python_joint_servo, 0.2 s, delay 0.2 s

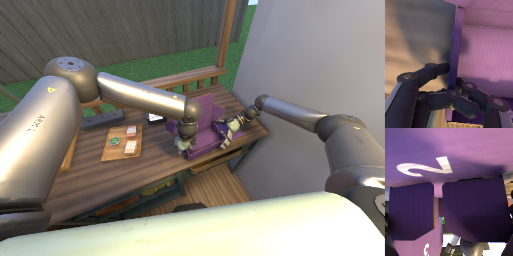R joints 63 49 -84 71 -59 47 -78, 521 -188 43, -15 85 -50, -98 -18 -1, 126, tips 0 -94 132, 23 91 135, 0 93 135, -23 92 134. L joints 97 2 -114 104 -71 -5 -60, 441 -10 58, 12 8 -99, 34 -94 -4, 0, tips 0 15 141, 23 -6 144, 0 22 98, -23 -7 144. Torso joints 758. Base. Head -7 53. Camera 128 -11 654, 59 -7 -80, -12 -99 0
right.servo_j([1.092, 0.863, -1.468, 1.248, -1.021, 0.821, -1.363])
right.gripper.move(0.126)
right.move_thumb(0.000, -0.094, 0.132)
right.move_index(0.023, 0.091, 0.135)
right.move_middle(0.000, 0.093, 0.135)
right.move_ring(-0.023, 0.092, 0.134)
left.servo_j([1.701, 0.040, -1.992, 1.814, -1.241, -0.081, -1.046])
left.gripper.move(0.000)
left.move_thumb(0.000, 0.015, 0.141)
left.move_index(0.023, -0.006, 0.144)
left.move_middle(0.000, 0.022, 0.098)
left.move_ring(-0.023, -0.007, 0.144)
torso.move(0.758)
base.move(0.000, 0.000, 0.000)
head.move(-0.125, 0.925)

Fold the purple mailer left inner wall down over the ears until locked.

right.servo_j([1.095, 0.860, -1.471, 1.241, -1.024, 0.825, -1.365])
right.move_thumb(0.000, -0.094, 0.133)
right.move_index(0.023, 0.092, 0.134)
right.move_middle(0.000, 0.092, 0.134)
right.move_ring(-0.023, 0.093, 0.135)
left.servo_j([1.681, 0.031, -2.009, 1.791, -1.230, -0.091, -1.059])
left.move_thumb(0.000, -0.009, 0.127)
left.move_index(0.023, 0.009, 0.136)
left.move_middle(0.000, 0.024, 0.100)
left.move_ring(-0.023, 0.008, 0.136)
head.move(-0.127, 0.927)
